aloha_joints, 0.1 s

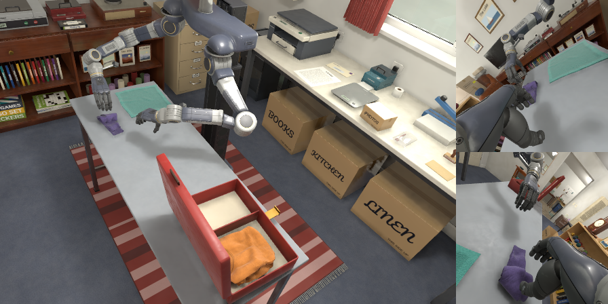R joints 48 61 -84 79 102 -65 -65, 495 -106 100, 2 17 -98, 9 98 18, 55, tips 15 12 124, 21 82 125, 4 82 126, -13 82 121, -27 85 110. L joints 84 58 -105 112 94 -51 -53, 378 133 107, 9 -26 -96, -33 91 -27, 59, tips 15 -10 124, 21 -84 125, 4 -84 125, -13 -85 122, -28 -87 109. Torso joints 556. Base. Camera 862 1267 1120, -49 -55 -68, -82 56 13
[1.460, 1.014, -1.829, 1.947, 1.646, -0.885, -0.918, 0.62, 0.015, -0.010, 0.124, 0.021, -0.084, 0.125, 0.004, -0.084, 0.125, -0.013, -0.085, 0.122, -0.028, -0.087, 0.109, 0.841, 1.064, -1.460, 1.385, 1.773, -1.135, -1.127, 0.58, 0.015, 0.012, 0.124, 0.021, 0.082, 0.125, 0.004, 0.082, 0.126, -0.013, 0.082, 0.121, -0.027, 0.085, 0.110, 0.556, 0.000, 0.000, 0.000]

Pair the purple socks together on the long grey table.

[1.459, 1.014, -1.829, 1.946, 1.646, -0.885, -0.917, 0.62, 0.015, -0.010, 0.124, 0.021, -0.083, 0.125, 0.004, -0.084, 0.125, -0.013, -0.084, 0.122, -0.028, -0.087, 0.109, 0.930, 0.964, -1.432, 1.336, 1.870, -1.143, -1.297, 0.58, 0.015, 0.012, 0.124, 0.021, 0.082, 0.125, 0.004, 0.082, 0.126, -0.013, 0.083, 0.121, -0.027, 0.085, 0.110, 0.556, 0.000, 0.000, 0.000]
